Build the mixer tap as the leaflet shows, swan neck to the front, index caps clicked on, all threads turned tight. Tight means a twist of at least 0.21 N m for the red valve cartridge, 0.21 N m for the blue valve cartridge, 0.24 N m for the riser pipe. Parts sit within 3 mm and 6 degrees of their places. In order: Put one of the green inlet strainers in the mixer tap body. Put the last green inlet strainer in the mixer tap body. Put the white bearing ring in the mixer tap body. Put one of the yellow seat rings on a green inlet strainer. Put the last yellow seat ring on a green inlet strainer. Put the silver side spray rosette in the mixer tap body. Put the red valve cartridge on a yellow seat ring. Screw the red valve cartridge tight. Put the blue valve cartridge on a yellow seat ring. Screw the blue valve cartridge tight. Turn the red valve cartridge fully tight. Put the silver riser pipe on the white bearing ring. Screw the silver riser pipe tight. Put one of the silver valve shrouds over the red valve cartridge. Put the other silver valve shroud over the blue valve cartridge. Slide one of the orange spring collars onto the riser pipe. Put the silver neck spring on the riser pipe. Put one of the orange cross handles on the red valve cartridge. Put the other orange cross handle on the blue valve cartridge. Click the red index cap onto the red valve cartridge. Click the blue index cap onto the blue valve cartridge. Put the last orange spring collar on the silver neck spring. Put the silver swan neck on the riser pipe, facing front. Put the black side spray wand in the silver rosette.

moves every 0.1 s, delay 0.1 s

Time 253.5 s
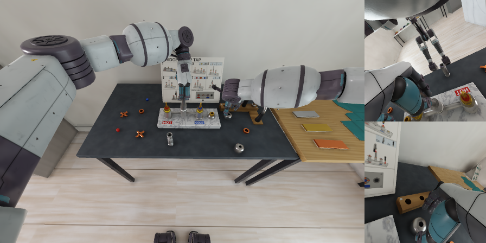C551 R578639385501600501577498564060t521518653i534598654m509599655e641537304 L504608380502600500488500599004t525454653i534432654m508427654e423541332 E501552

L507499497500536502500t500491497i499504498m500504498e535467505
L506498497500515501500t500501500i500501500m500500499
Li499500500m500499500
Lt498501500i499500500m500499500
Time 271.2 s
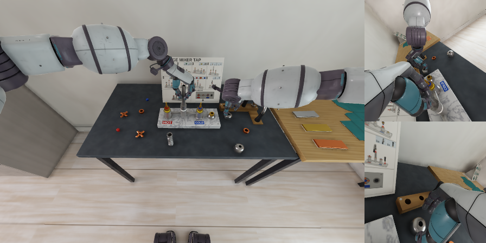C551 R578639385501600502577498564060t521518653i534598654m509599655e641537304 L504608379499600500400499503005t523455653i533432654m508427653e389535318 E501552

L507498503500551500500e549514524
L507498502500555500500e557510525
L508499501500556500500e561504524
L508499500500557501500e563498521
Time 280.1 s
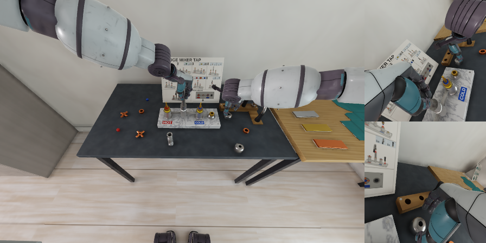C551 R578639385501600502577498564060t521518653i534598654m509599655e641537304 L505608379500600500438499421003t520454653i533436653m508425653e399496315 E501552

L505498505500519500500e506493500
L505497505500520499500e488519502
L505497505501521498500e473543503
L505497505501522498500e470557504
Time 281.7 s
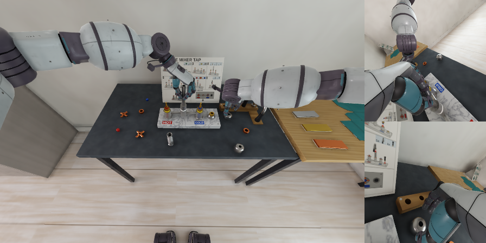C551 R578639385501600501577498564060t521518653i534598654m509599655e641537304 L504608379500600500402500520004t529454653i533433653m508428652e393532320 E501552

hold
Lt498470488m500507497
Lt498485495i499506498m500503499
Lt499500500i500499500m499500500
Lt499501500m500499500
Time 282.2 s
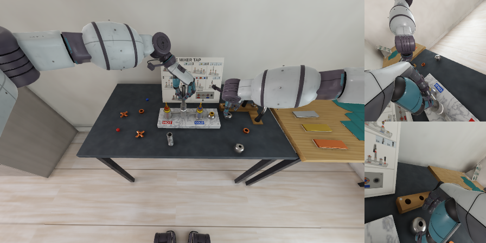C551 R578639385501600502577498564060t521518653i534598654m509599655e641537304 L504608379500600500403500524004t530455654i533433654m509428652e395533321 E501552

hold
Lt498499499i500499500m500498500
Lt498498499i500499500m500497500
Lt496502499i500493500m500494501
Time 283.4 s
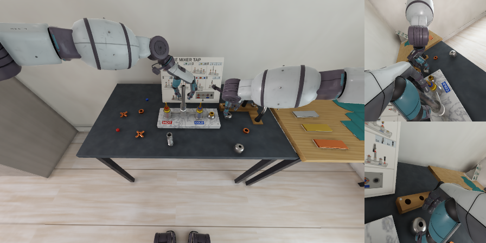C551 R577639385501600501577499564060t521518653i534598654m509599655e641537304 L505608380499600500400499493032t516469652i533417655m509415654e390526318 E501552

L500500500501476500500t505498501
L501500500501477500500m500501500e508459495
L501500500500477499500
L500499499500477500500e513466497
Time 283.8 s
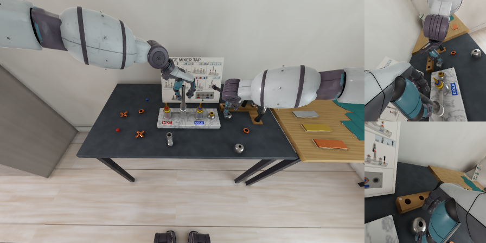C551 R577639385501600501577499564060t521518653i534598654m509599655e641538304 L505608380500600500412500453031t521468653i533417655m509416655e391511315 E501552

L499501498500478500500e506484498
L500499500501479500500e498504500
L500499501501479500500e493519502
L499500501501478500500e491527503
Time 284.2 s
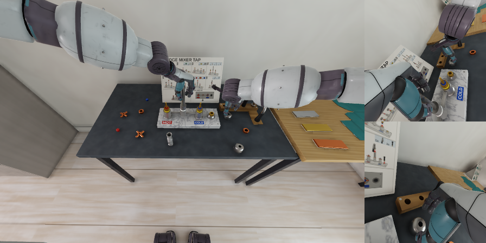C551 R577639385501600502577498564060t521518653i534598654m509599655e640537304 L505608379500600500431500427031t521468653i533417655m509416655e393504315 E501552

Re500502500 L499501500500472501500e493538506
L500499501500462501500e501548511
L500500500500453501500
L500501500501448501500
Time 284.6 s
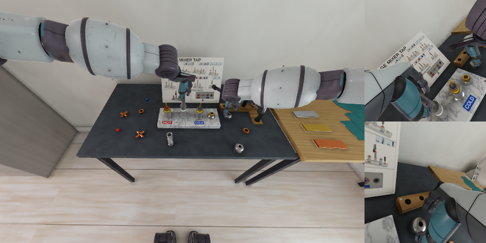C551 R577639385501600502577498564060t521518653i534598654m509599655e641537304 L505608380501600499472499404031t521468653i533417655m509416655e391519317 E501552

L502500500501445501500t500498500i500503500m500503500e548504524
L502501499500443501500i500502499m500502499e554503524
L501501499499450502500t500497499i500502499m500502499
L500501499500470501500t500502500i500497500m500497500
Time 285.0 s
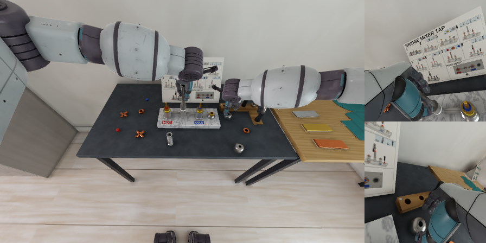C551 R577639385501600501577498564060t521518653i534598654m509599655e641538304 L505608380502600500541499409027t521466653i533419655m509418655e406524326 E501552

L499502499502488500500t500509500i500490500m500490500
L498501498503496497500t500513501i500487501m500488501
L498502498504496495500
L498503498507495493500m500495500e490505497
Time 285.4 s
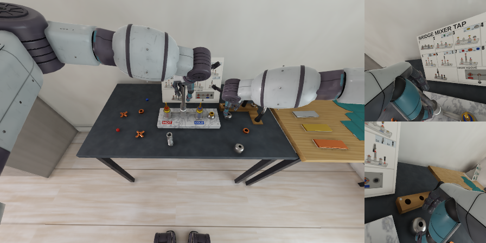C551 R577639385501600502577498564060t521518653i534598654m509599655e641538304 L505608380505600504566500425046t521475653i533409655m509409655e412527329 E501552

L498504499509493491500t500502500
L498505498510492490500
L498507498510492489500
L498508498511493489500
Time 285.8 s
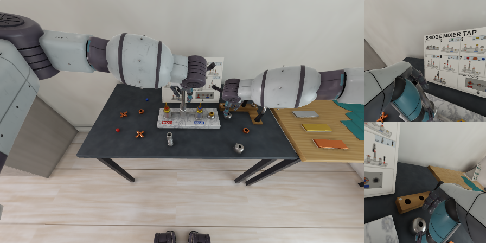C551 R577639385501600502577499564060t521518653i534598654m509599655e641538304 L505609379515597517572500431052t521478653i533406655m509406655e407530327 E501552

L498509498511493490500e492514497
L499512497511493491500e494515498
L499515498511494492500e495518498
L499523498509497493500e495523497
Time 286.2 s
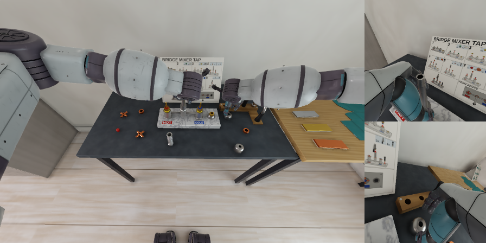C551 R577639385501600502577498564060t521518653i534598654m509599655e641537304 L505613379527589536580500440052t521478653i533406655m509405654e404537326 E501552

L499527499507499494500e493533495
L498527499505499496500e491542493
L498522500504500497500e493540492
L499515500e495529493
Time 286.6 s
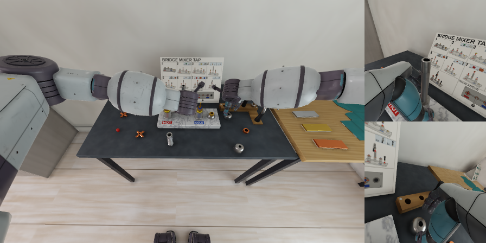C551 R577639385501600501577498564060t521518653i534598654m509599655e641538304 L505624379533583545581500441052t521478653i533406655m509405654e401550324 E501552

L500510500e498518496
L501505500e500509498
hold
hold
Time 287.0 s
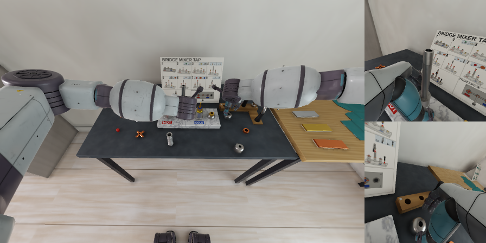C551 R577639385501600502577498564060t521518653i534598654m509599655e641538304 L505627379534582546581500441052t521478653i533406655m509405654e399559322 E501552

Lt500497500i500504500m500502500
Lt500494500i500506500m500505500
Li500506500
Lt500495500i500506500m500505500
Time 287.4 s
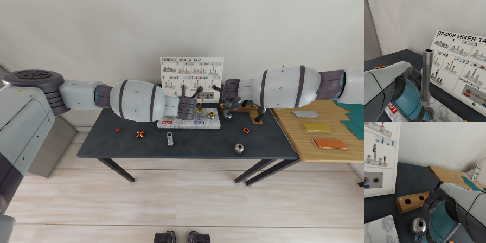C551 R577639385501600502577498564060t521518653i534598654m509599655e641538304 L505628379534582546581500441045t521474653i533410655m509409654e400559322 E501552

Lt500496500i500506500m500505500
Lt500496500i500507500m500505500
Lt500496500i500507500m500505500
Lt500495500i500507500m500501500
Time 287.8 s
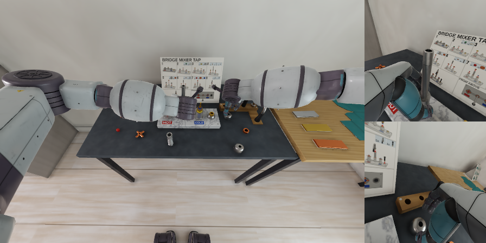C551 R577639385501600502577498564060t521518653i534598654m509599655e641538304 L505628379534582546581500441033t522469653i533418655m509414655e400559322 E501552

Lt500495500i500504500
Lt500495500i500501499m500499500
Lt500493498i500506498m500505499
Lt501482494i499513496m500511496
Lt503472490i498519494m499516494
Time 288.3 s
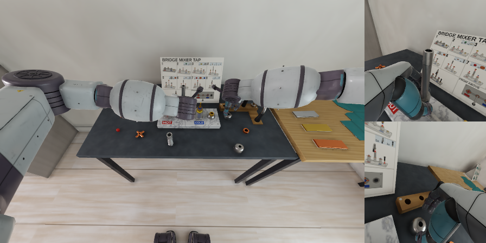C551 R577639385501600502577498564060t521518653i534598654m509599655e641538304 L505628379534582546581500441027t522465653i534421655m509415655e399559322 E501552

Lt503471490m499516494
hold
L499499499500502500500t503473491i497515495m499514495
L499499500500504500500t503471490i496516495m499515495
L499499500500508500500
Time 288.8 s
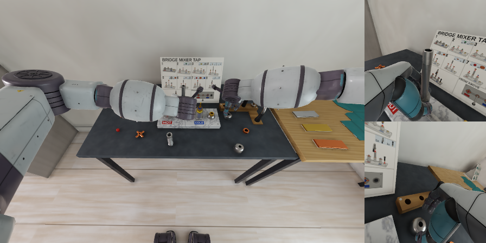C551 R577639385501600501577499564060t521518653i534598654m509599655e641538304 L505628379534582546580500440024t522464653i535423655m509416654e399559321 E501552

L498499500500512500500
L498499501500515499500e478490490
L498499501500518499500
L498498501500520499500
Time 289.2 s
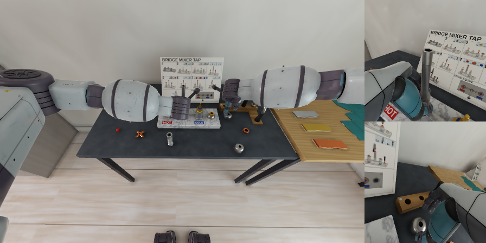C551 R577639385501600502577499564060t521518653i534598654m509599655e641538304 L505628379540582540570501429024t524465653i533423655m508418653e393556319 E501552

L497498501500521499500e473487485
L497498501500521499500t499469489i498514495m500511497
L498497501500520499500
L498497502500520498500e478487486
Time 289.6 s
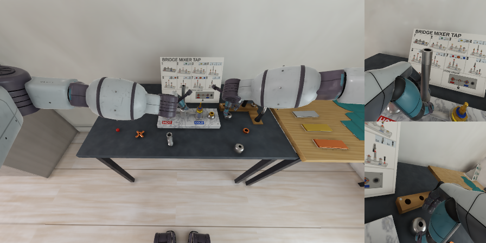C551 R577639385501600502577499564060t521518653i534598654m509599655e641537304 L504628380549583527548501412023t526465653i533425654m508420652e384552313 E501552

L498497502500521498500t496469489
L497497502499521499500
L497497502499520499500t494470489i498511496m501510497
L494497502500516498500t499472489i498510496m500512495e490485493
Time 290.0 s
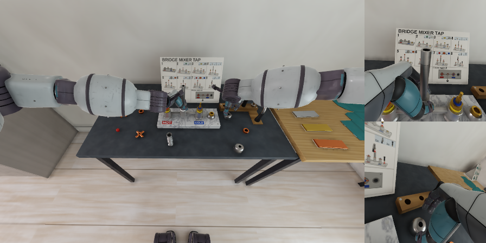C551 R577639385501600501577499564060t521518653i534598654m509599655e640538304 L505628380555583512521501402019t526463653i533429653m508419654e378547310 E501552

L492497503500513498500
L493497503500509499500
L493496503500505499500
hold
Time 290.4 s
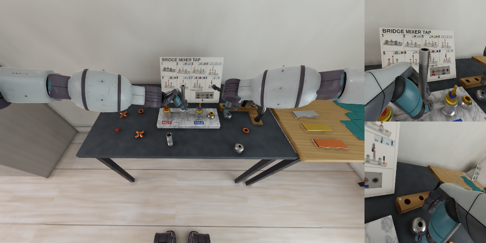C551 R577639385501600502577499564060t521518653i534598654m509599655e640537304 L506628379557582502502501400015t528461652i532430653m508420653e376542309 E501552

hold
R498502499 Lt497477492i499508497m500510497
R498506499 Lt498489497i500504499m500505499
R498513499 Lt500501500i499500500m500501500
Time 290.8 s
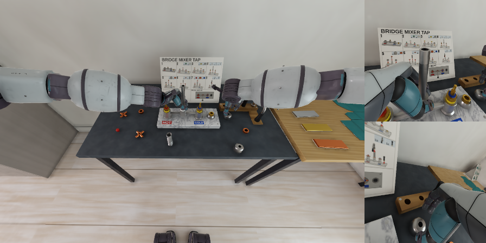C551 R577639385501600502577499564060t521518653i534598654m509599655e640538304 L505628380557582501501501400016t529461652i532430653m508420653e376542308 E501552

R499518499 L493496502499501500500i500499500m500499500
R499520499
R499517500 Lt499499499i500500499m500499499
R499513500 Lt498499499i499500499m500498500
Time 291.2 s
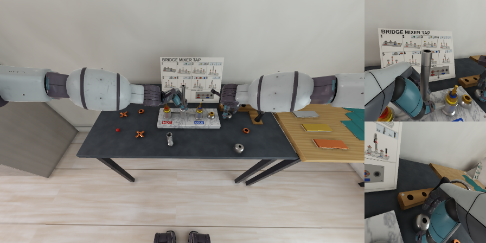C551 R577646385501600501577499564060t521518653i534598654m509599655e639542305 L505628380557582501500501400022t530465653i533427654m508418653e376541308 E501552

R500509499e498502502 Lt497504499i499495499m500494500
Lt493509500i500485500m500489501
Lt491512500i500481500m501488501
Lt490511500i501484501
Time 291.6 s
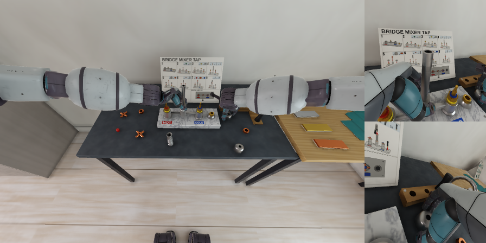C551 R577650384501600501577499564060t521518653i534598654m509599655e638543306 L505627380557582500500500400029t529468653i532423653m508415653e376541308 E501552

Rt500503500i500498500m500498500 Lt495505500i501494501m501497501
Rt500507500i500495500m500495500 Lt500500501i501500501
Rt500506500m500495500 Lt502498500m500502500
Rt500505500i500495500m500495500 Lt502498500m500503500
